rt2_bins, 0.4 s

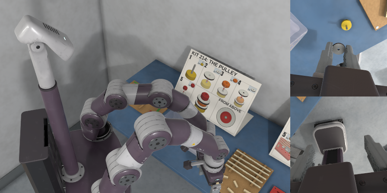R 428 -170 233, 0 0 -100, 0 -100 0, 94. L 489 32 63, -2 1 -100, -21 -98 -1, 24. Base. Camera 60 -737 1319, 16 69 -70, 97 -23 0

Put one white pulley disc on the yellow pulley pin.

0 128 128 128 128 128 128 0 147 120 121 127 129 135 211 128 128 128
